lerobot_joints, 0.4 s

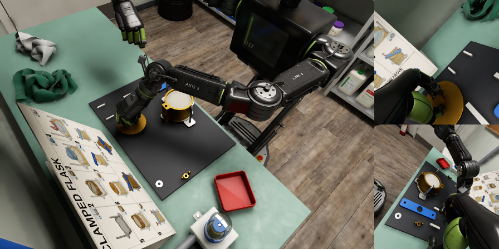R joints 101 62 -79 89 124 -87 -50, 459 -278 1074, 1 0 -100, 13 99 0, 29, tips 16 17 107, 16 78 108, 7 43 74, -10 40 66, -21 39 59. L joints 90 -1 -89 60 60 -67 54, 614 -98 937, 0 1 -100, -97 24 0, 15, tips 15 -31 124, 24 -61 126, 7 -61 125, -9 -41 57, -22 -41 52. Torso joints 377. Base. Camera 815 365 1618, -41 -40 -82, -76 64 7
{"right_j1.pos": 100.6, "right_j2.pos": 62.2, "right_j3.pos": -79.2, "right_j4.pos": 88.7, "right_j5.pos": 123.6, "right_j6.pos": -86.7, "right_j7.pos": -50.5, "right_grip.pos": 30, "right_thumb_x.pos": 16.3, "right_thumb_y.pos": 16.8, "right_thumb_z.pos": 106.6, "right_index_x.pos": 16.0, "right_index_y.pos": 77.6, "right_index_z.pos": 107.7, "right_middle_x.pos": 6.6, "right_middle_y.pos": 43.2, "right_middle_z.pos": 74.2, "right_ring_x.pos": -9.8, "right_ring_y.pos": 40.2, "right_ring_z.pos": 65.9, "right_little_x.pos": -21.5, "right_little_y.pos": 39.0, "right_little_z.pos": 59.3, "left_j1.pos": 89.5, "left_j2.pos": -1.5, "left_j3.pos": -89.1, "left_j4.pos": 60.3, "left_j5.pos": 59.8, "left_j6.pos": -66.9, "left_j7.pos": 54.0, "left_grip.pos": 16, "left_thumb_x.pos": 15.2, "left_thumb_y.pos": -30.9, "left_thumb_z.pos": 123.9, "left_index_x.pos": 24.0, "left_index_y.pos": -61.3, "left_index_z.pos": 125.5, "left_middle_x.pos": 6.7, "left_middle_y.pos": -60.5, "left_middle_z.pos": 125.1, "left_ring_x.pos": -9.5, "left_ring_y.pos": -40.8, "left_ring_z.pos": 57.4, "left_little_x.pos": -21.5, "left_little_y.pos": -41.0, "left_little_z.pos": 52.0, "t1.pos": 377.0, "forward.pos": 0.0, "left.pos": 0.0, "turn_left.pos": 0.0}

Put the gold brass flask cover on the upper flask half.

{"right_j1.pos": 100.7, "right_j2.pos": 62.4, "right_j3.pos": -79.2, "right_j4.pos": 89.0, "right_j5.pos": 123.7, "right_j6.pos": -86.7, "right_j7.pos": -50.3, "right_grip.pos": 30, "right_thumb_x.pos": 16.2, "right_thumb_y.pos": 16.6, "right_thumb_z.pos": 107.3, "right_index_x.pos": 16.0, "right_index_y.pos": 77.7, "right_index_z.pos": 107.7, "right_middle_x.pos": 6.6, "right_middle_y.pos": 43.1, "right_middle_z.pos": 74.2, "right_ring_x.pos": -9.8, "right_ring_y.pos": 40.2, "right_ring_z.pos": 65.6, "right_little_x.pos": -21.1, "right_little_y.pos": 39.0, "right_little_z.pos": 59.4, "left_j1.pos": 95.3, "left_j2.pos": 2.8, "left_j3.pos": -86.3, "left_j4.pos": 70.7, "left_j5.pos": 62.8, "left_j6.pos": -74.2, "left_j7.pos": 57.4, "left_grip.pos": 0, "left_thumb_x.pos": 17.1, "left_thumb_y.pos": -51.9, "left_thumb_z.pos": 116.9, "left_index_x.pos": 22.0, "left_index_y.pos": -49.3, "left_index_z.pos": 121.5, "left_middle_x.pos": 5.2, "left_middle_y.pos": -51.6, "left_middle_z.pos": 121.2, "left_ring_x.pos": -10.5, "left_ring_y.pos": -41.8, "left_ring_z.pos": 56.4, "left_little_x.pos": -21.5, "left_little_y.pos": -42.0, "left_little_z.pos": 51.0, "t1.pos": 377.1, "forward.pos": 0.1, "left.pos": -0.2, "turn_left.pos": 0.0}
